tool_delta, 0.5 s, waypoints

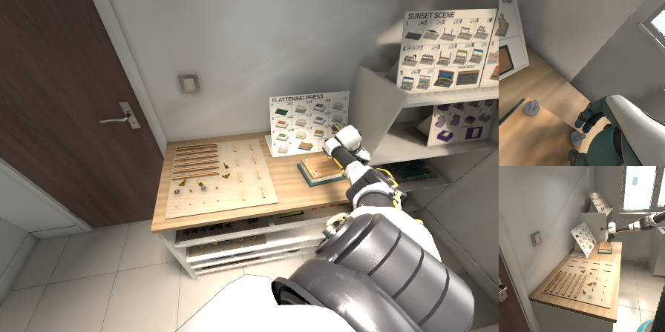R 468 639 613, 0 100 0, 96 0 26, 32, tips 15 24 124, 24 70 125, 6 71 125, -10 41 62, -22 39 56. Base. Head -40 46. Camera 707, 0 72 69, 100 0 0

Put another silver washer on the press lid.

R499500460500500500499t500500500i500500499m500499500r500500504l501500503 B500500500
